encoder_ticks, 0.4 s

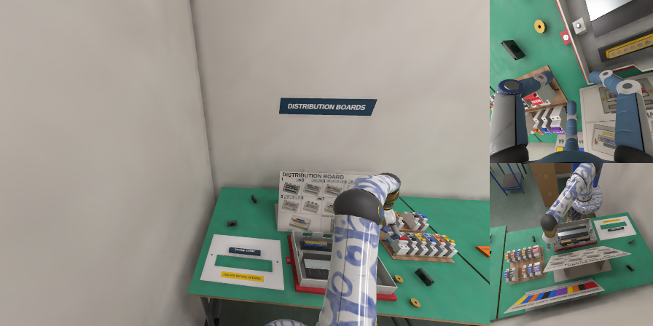R joints 13 49 -38 69 17 68 -82, 508 -361 111, -11 -18 -98, 79 57 -20, 63, tips 0 -40 146, 34 20 146, -34 20 146. Torso joints 521. Base. Camera 30 158 720, 86 6 -51, 7 -100 0
2194,2607,1610,2834,2243,2821,1109,63,0,-40,146,34,20,146,-34,20,146,521,0,0,2048

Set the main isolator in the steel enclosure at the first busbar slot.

2228,2626,1639,2807,2122,2701,846,64,0,-41,147,34,20,146,-34,20,146,521,0,0,2048
